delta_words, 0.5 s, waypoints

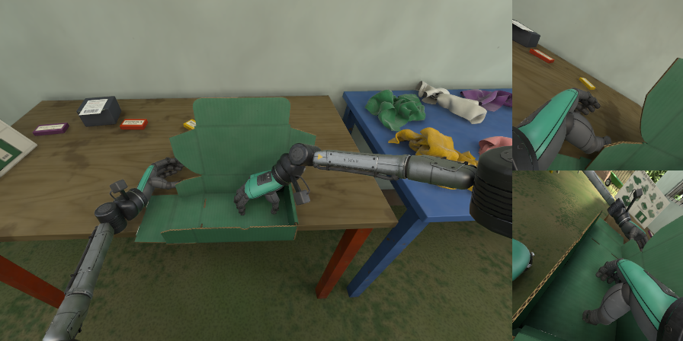R 7 539 383, -1 100 1, -100 -1 0, 71, tips 15 3 124, 21 89 125, 5 89 125, -12 90 121, -28 92 108. L -224 507 501, 86 25 43, 40 17 -90, 60, tips 15 -10 124, 21 -84 125, 4 -85 125, -13 -85 122, -28 -87 109. Base. Head -2 40. Camera 1336, 0 71 71, 100 0 0

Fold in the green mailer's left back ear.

R right 1 down 11 near 1 tipaway 0 close 3t500506500i500500500m498505501r500500500l500501500 L right 38 near 46 tipnear 1 cw 8 tipright 1 open 1t500501500m500500500r500500500 B500500500
